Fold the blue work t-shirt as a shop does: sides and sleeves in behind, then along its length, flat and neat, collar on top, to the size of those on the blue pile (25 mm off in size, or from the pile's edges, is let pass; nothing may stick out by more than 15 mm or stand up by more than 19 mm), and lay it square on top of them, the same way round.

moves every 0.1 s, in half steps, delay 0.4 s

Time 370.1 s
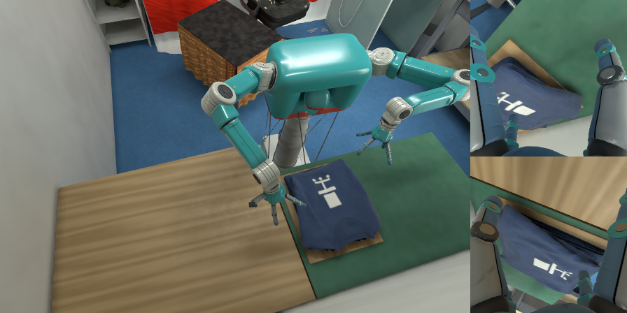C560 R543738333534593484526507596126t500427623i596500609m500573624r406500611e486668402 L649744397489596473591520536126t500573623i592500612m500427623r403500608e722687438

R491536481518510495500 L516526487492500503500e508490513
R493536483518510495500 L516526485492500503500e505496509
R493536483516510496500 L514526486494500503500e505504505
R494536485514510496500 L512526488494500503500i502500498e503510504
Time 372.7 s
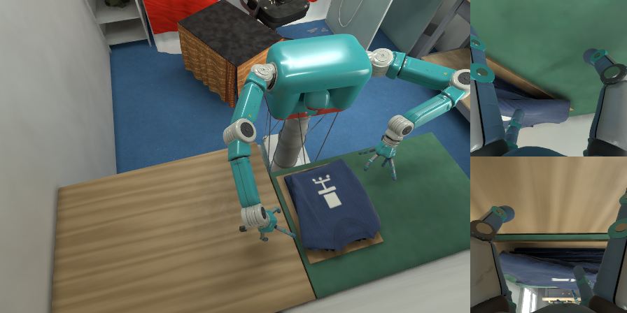C560 R539762322542590510545470584102t500442623i596500609m500558623r406500610e504695386 L659762387484590460588531535102t500559624i593500612m500442624r403500608e727692443

R506474523493488507500t500508500m500489500 L484476504510480502500t500492500m500512500
R508474527493486507500t500508500m500495500 L482476505510478502500t500492500m500505500
R510474527493484507500t500508500m500495500 L482474503510476502500t500492500m500505500
R512476528493484507500t500508500m500499500 L480476503511476504500t500492500m500501500
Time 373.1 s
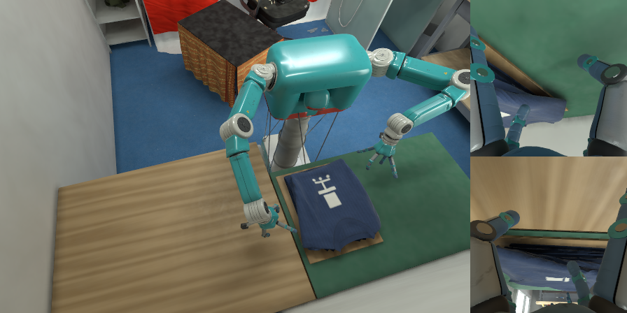C560 R539758325539592509540474588081t500449623i596500609m500544623r406500610e501690388 L657758387487592463584530546082t500551623i593500612m500456623r403500608e725690441

R512478528493486507500t500507499i499500501m500487497r499500499 L480478503511476504500t500493499i503500498m500513497r502500502
R513480530493486507500t500502500i500500499m500499500r498500498 L480480503510476502500t500498500i504500497m500502500r501500500
R515482530493486507500t500505499m500493499 L480482503510476502500t500494499i503500497m500507499
R515484532493484507500t500503500m500504501r497500497 L478484503510476502500t500497500m500496501
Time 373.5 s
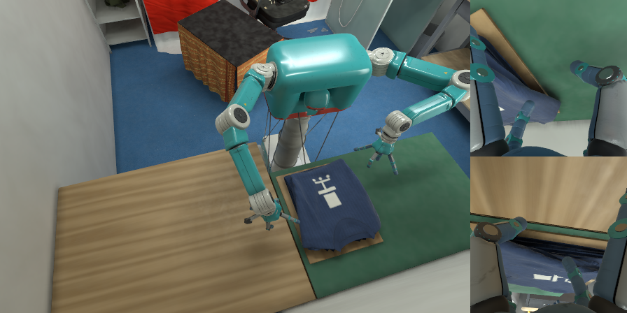C560 R541753330533594508532482593062t500459623i596500609m500535623r406500610e498681391 L653754388490594469574528561062t500541623i593500612m500465623r403500608e721688437

R517488532491484507500i503500497 L478486503511476504500i502500498r497500497
R517492534493486507500i503500497 L476490504511476504500r497500497
R517494534493486507500r498500498 L476492502510476502500
R520496537495486507500 L476494502510476500500
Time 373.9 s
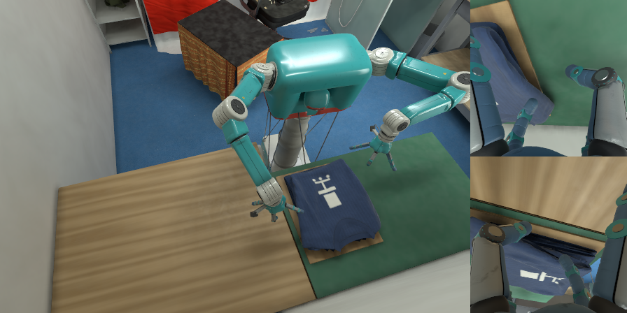C560 R544749336527596505522489597050t500465623i594500610m500529622r406500611e496675394 L648750389493597475560524576050t500535623i595500610m500471623r406500610e717686433

R525498543497486509500 L474496502508474501500
R531498546499486508500m500501500 L472498502506474501500e468492478
R538498549499486508500r498500498 L468500501506474501500
R540500553497486509500 L464500499506474499500
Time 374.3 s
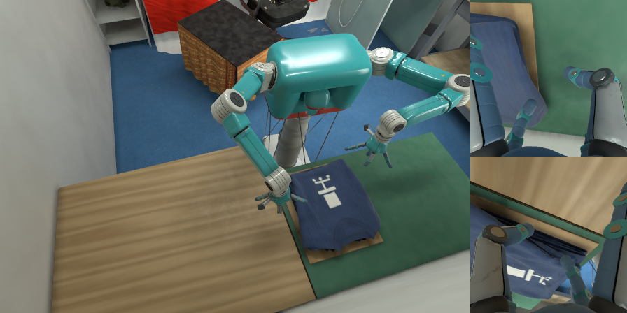C560 R547748343521598502511496599050t500468623i593500611m500532623r406500611e495670396 L644748389494598482545519588050t500532623i595500610m500468623r407500611e712685428

R541502555497486507500 L462502500506476499500
R541504555499486506500r498500498 L462502500506476499500
R540504553499486508500 L464502499506474501500
R535504547497486509500e538480498 L465504499506474501500
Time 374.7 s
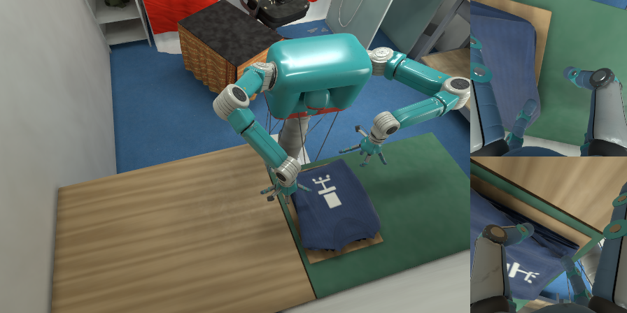C560 R554748353514599502501498600051t500468623i593500611m500532623r407500611e498665397 L637748389496599487526514596051t500532623i595500610m500468623r408500612e705684423

R533504542497486509500r496500496e538482498 L467504499506474499500
R525506533497486507500e534490497 L473506498506474499500
R520508525499486506500 L480508499506476501500
R513508516499488506500 L486508500506480501500
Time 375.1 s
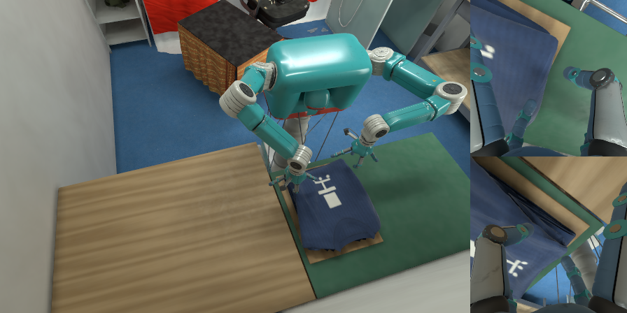C560 R563750364508600502490499599051t500468623i593500611m500532623r408500612e504661397 L629749389498600492507508599051t500532623i595500610m500468623r408500612e697685418

R507508507499490504500 L492506499506482499500
R501514504498492502500 L494510501504484499500
R500520502500494500500 L496516503500486500500
R500520502500494500500 L500522502500490500500
